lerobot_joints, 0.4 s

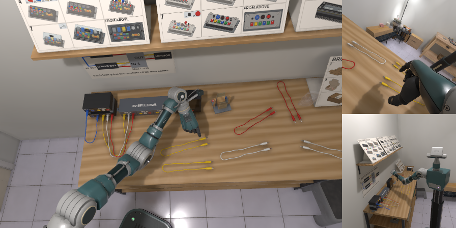R joints -9 49 104 55 -42 -116 121, -143 -706 152, -19 -13 -97, -64 77 2, 54, tips 15 0 124, 15 95 125, 6 43 74, -10 40 66, -22 39 60. Torso joints 836. Base. Camera -307 -300 1276, 25 -34 -91, -90 -42 -10
{"j1.pos": -9.1, "j2.pos": 49.0, "j3.pos": 103.8, "j4.pos": 54.6, "j5.pos": -42.0, "j6.pos": -116.3, "j7.pos": 121.0, "grip.pos": 56, "thumb_x.pos": 15.1, "thumb_y.pos": -0.3, "thumb_z.pos": 124.5, "index_x.pos": 15.4, "index_y.pos": 94.5, "index_z.pos": 125.4, "middle_x.pos": 6.1, "middle_y.pos": 43.4, "middle_z.pos": 74.0, "ring_x.pos": -9.7, "ring_y.pos": 40.5, "ring_z.pos": 66.0, "little_x.pos": -21.7, "little_y.pos": 39.4, "little_z.pos": 59.6, "t1.pos": 835.6, "forward.pos": 0.0, "left.pos": 0.0, "turn_left.pos": 0.0}

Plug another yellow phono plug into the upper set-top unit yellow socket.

{"j1.pos": -9.1, "j2.pos": 49.0, "j3.pos": 103.8, "j4.pos": 54.3, "j5.pos": -41.9, "j6.pos": -116.0, "j7.pos": 121.2, "grip.pos": 57, "thumb_x.pos": 15.1, "thumb_y.pos": -0.5, "thumb_z.pos": 124.5, "index_x.pos": 15.4, "index_y.pos": 94.7, "index_z.pos": 125.3, "middle_x.pos": 6.1, "middle_y.pos": 43.1, "middle_z.pos": 73.6, "ring_x.pos": -9.7, "ring_y.pos": 40.7, "ring_z.pos": 65.9, "little_x.pos": -21.6, "little_y.pos": 39.4, "little_z.pos": 59.7, "t1.pos": 794.5, "forward.pos": 0.1, "left.pos": 0.0, "turn_left.pos": 0.0}
